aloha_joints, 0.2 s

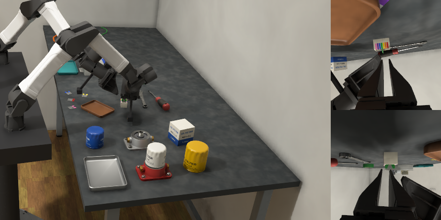R joints 7 42 92 17 36 -49, 530 -124 44, 19 84 -51, -96 28 10, 15. L joints 49 42 91 -6 119 18, 490 -87 61, 83 -20 -53, 26 96 3, 12. Camera -40 -1645 843, 40 80 -46, 91 -39 12
[0.856, 0.733, 1.592, -0.107, 2.082, 0.314, 0.16, 0.118, 0.724, 1.605, 0.295, 0.623, -0.848, 0.20]

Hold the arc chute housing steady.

[0.856, 0.737, 1.587, -0.123, 2.082, 0.313, 0.16, 0.118, 0.727, 1.605, 0.283, 0.621, -0.846, 0.20]
